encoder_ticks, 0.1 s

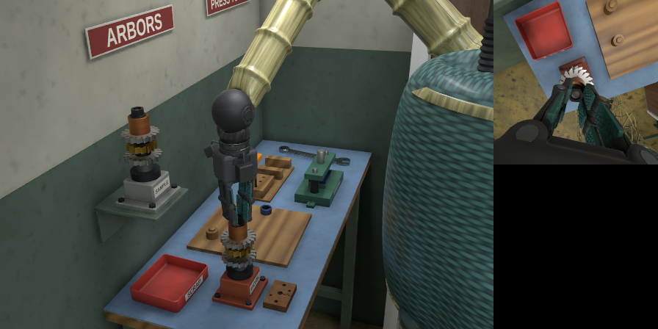R joints 137 -8 62 115 131 47 108, 433 254 217, 1 1 -100, -23 -97 -1, 22. Torso joints 663. Camera -290 872 774, 67 -61 -42, -68 -73 -3
3612,1960,2756,3360,3534,2584,3273,22,663

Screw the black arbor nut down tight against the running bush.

3617,1958,2753,3360,3541,2581,3292,43,663
